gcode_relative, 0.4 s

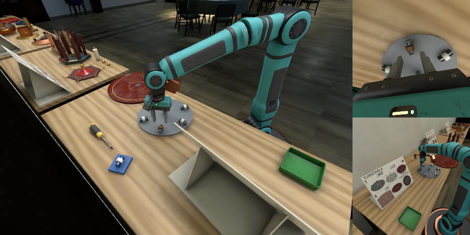R 606 -249 73, 0 3 -100, 65 -76 -2, 46. Base. Camera 909 251 603, -47 -58 -67, -77 64 -2

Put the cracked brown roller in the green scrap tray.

G91 G1 X2.3 Y2.7 Z-1.3 A-0.6 B0.0 C1.0 S45.9
